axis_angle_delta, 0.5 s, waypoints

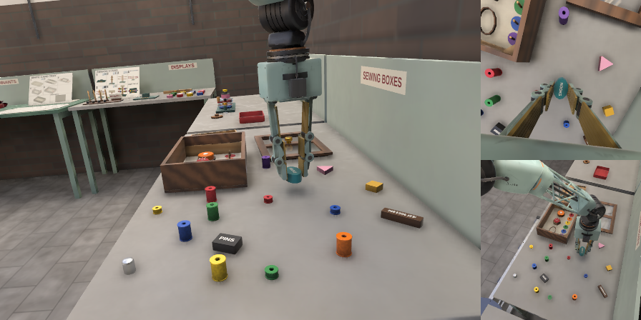R 634 -617 60, 0 0 -100, 19 -98 0, 37. Base. Camera -100 -518 328, 95 3 -31, 0 -100 -9

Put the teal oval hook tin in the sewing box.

position: 4.6 10.6 7.3; rotation: 0.09 0.03 -1.00 5.1; gripper: 2.8
base: 0.0 0.0 0.0
